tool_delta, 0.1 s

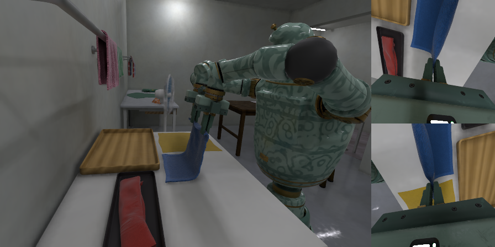R 48 204 820, -15 99 -7, -96 -17 -22, 6. L 80 206 673, -16 99 0, 96 16 23, 5. Base. Camera 386, 1 26 97, 100 -6 0

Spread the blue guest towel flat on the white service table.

R500477516506500500501 L499523516494500500501 B500500500
